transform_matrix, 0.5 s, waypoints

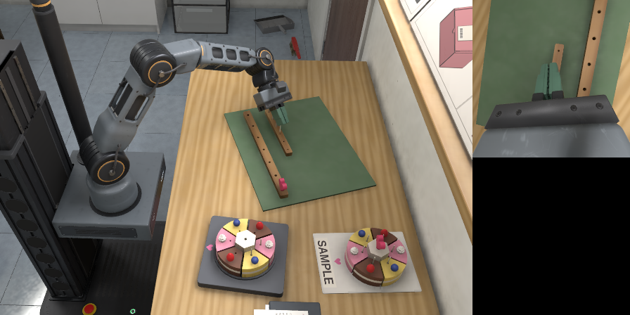R 562 163 85, 41 -58 -71, -82 -58 0, 1. Base. Camera 467 -886 1002, -3 70 -72, 100 4 0
matrix: 0.406 -0.818 0.407 0.562 -0.577 -0.575 -0.580 0.163 0.708 0.001 -0.706 0.085; gripper: 0.001
base: 0.000 0.000 0.000

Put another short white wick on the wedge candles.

matrix: 0.187 -0.966 0.180 0.526 -0.680 -0.259 -0.686 -0.022 0.709 0.006 -0.705 0.129; gripper: 0.000
